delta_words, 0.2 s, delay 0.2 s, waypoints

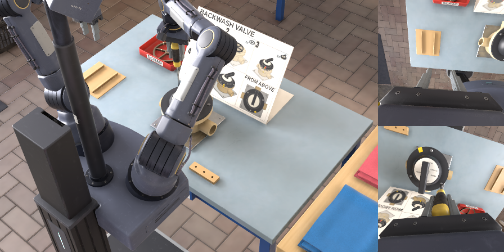R -109 1281 1538, 0 100 0, -93 0 36, 29. L -409 1233 1617, 0 100 0, 76 0 -65, 46. Base. Camera 1540, -4 73 68, 100 5 0

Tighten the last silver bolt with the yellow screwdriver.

R left 1 down 7 cw 1 close 29 L right 0 cw 1 B500500501
